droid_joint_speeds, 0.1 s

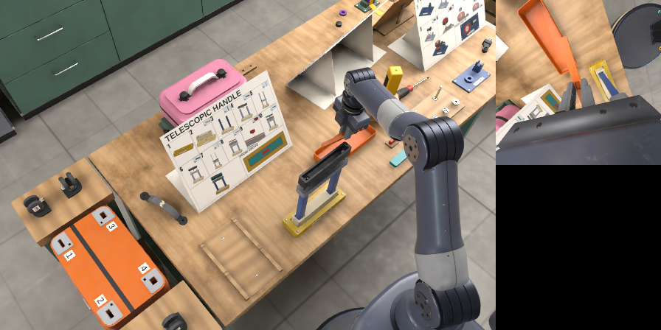R joints 24 47 61 0 71 77, 570 -227 1050, 1 0 -100, -98 19 -1, 13. Torso joints 587. Base. Camera 94 544 2189, 42 -35 -84, -64 -77 0

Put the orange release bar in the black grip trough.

[-0.39, -0.26, -0.05, -0.02, 0.29, 0.17, 1.00, 0.000, 0.000, 0.000, 0.00]
